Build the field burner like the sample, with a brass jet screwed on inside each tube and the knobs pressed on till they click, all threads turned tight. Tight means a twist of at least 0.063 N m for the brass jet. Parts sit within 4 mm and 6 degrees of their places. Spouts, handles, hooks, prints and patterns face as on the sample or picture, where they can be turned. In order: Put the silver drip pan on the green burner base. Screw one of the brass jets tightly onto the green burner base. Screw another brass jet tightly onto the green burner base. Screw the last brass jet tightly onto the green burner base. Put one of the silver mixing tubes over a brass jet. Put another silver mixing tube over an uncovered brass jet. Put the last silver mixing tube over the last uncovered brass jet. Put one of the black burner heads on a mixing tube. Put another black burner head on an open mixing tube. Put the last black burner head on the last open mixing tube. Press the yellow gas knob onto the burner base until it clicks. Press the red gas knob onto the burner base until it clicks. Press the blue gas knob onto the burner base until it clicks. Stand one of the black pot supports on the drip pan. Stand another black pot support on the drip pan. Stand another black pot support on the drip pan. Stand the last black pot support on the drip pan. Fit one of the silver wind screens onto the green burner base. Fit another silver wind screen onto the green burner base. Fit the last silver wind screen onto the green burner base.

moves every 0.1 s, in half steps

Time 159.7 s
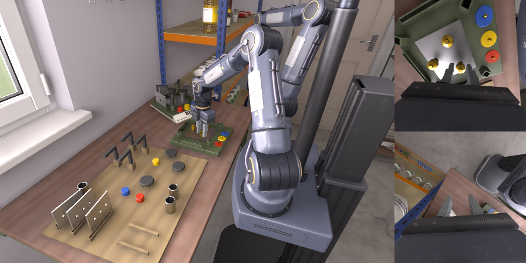C533 R574595540500600500530500404040e603522468 L507644467500600501569500428029e544537417

L502500498500452500500
L500498496500478500500
hold
hold
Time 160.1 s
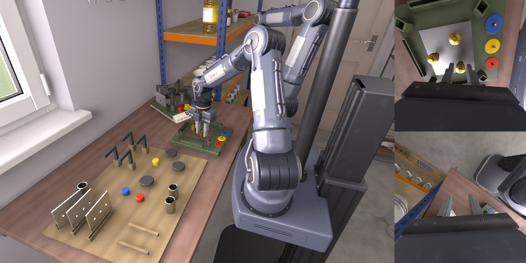C533 R574594540500600500530500404040e603522468 L507644467500600501579500439029e546537418

L502500498
hold
L502500498500500500492
hold
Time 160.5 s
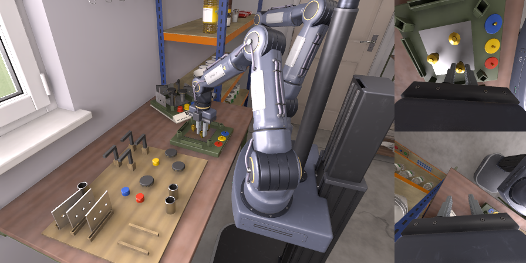C533 R574594540500600500530500404040e603522468 L507644467500600501579500439022e546537418

hold
L502500498500514500504
L502500498500532500500
L502500498500566500500
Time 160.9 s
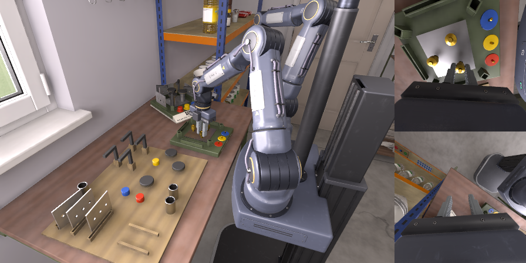C533 R574595540500600500530500404040e603522468 L507644467500600500568500427021e545537418

L502500498500596500500
L502500498500610500500
L502500498500610500500e463496486
L502500498500612500500
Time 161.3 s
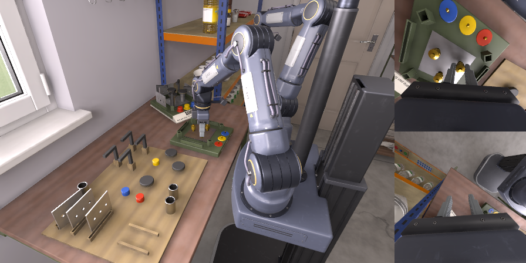C533 R574594540500600500530500404040e603522468 L507644467500600500495500400022e537536414

L502500498500612500500
L502500496500612500500
L502500496500614500500
L502500496500612500500
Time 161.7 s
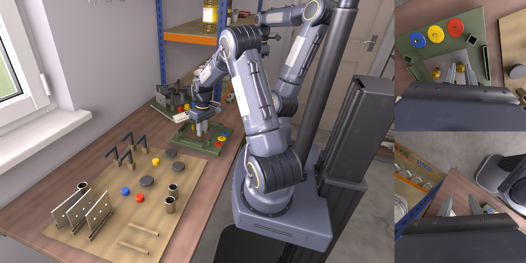C533 R574595540500600500530500404040e603522468 L507644467500600500423500436022e528535410

L502500496498612500500
L502500496498612500500
L500500496500614500500
L500500496500614500500
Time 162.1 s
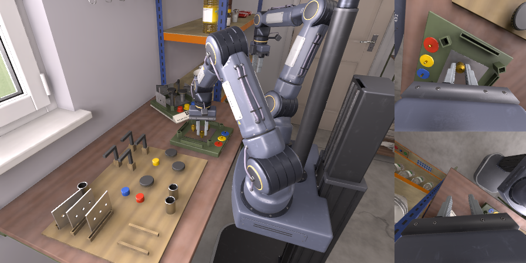C533 R574595540500600500530500404040e603522468 L507644467500600500401500513022e519537407

L500500496500612500500
L500500496500614500500
L500500496500614500500
L498500496500612502500
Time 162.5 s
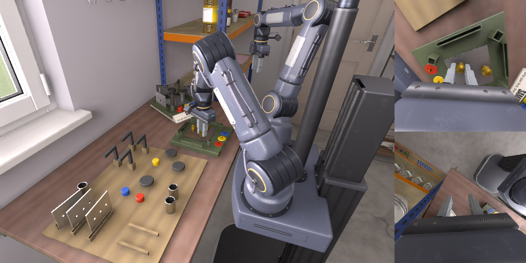C533 R574595540500600500530500404040e603522468 L507644467500600500443500582022e511540403

L498500496500612502500
L498500496500610500500
L498500496500612500500e470518491
L498500498500614502500
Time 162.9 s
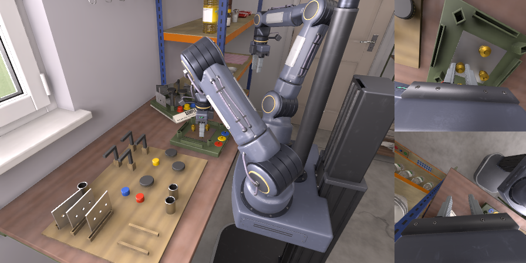C533 R574594540500600500530500404040e603522468 L507644467500600500521500598022e504543401

L498500498500614502500
L498500498500614500500
L498500498500612500500
L498500498500612500500
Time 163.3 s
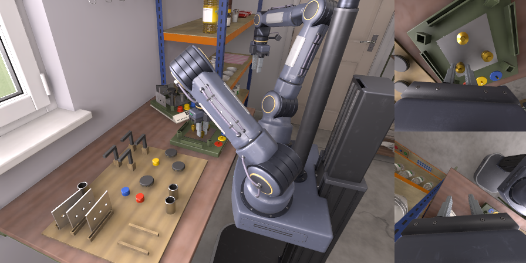C533 R574595540500600500530500404040e603522468 L507644467500600500587500550022e497548398

L498500498500606500500
L498500498500580500500
L500500500500548500510
L500500500502518500508
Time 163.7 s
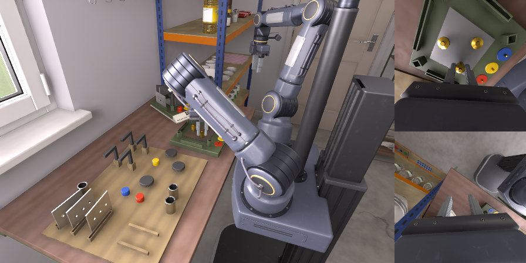C533 R574594540500600500530500404040e603522468 L507644467500600500600500502022e493552397

L500500500502496500500
L500500500500472500500
L500500498500448500500
L502500498500418500500
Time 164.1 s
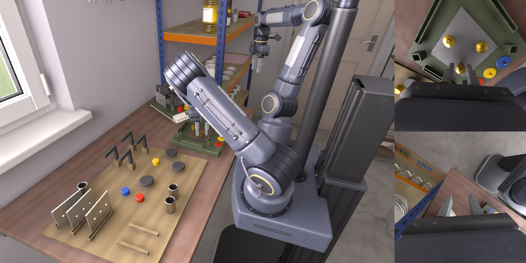C533 R574595540500600500530500404040e603522468 L507644467500600500596500528030e494551398

L502498498500398500500
L502498498500388500500
L500498498500386502500
L500498496500388502500
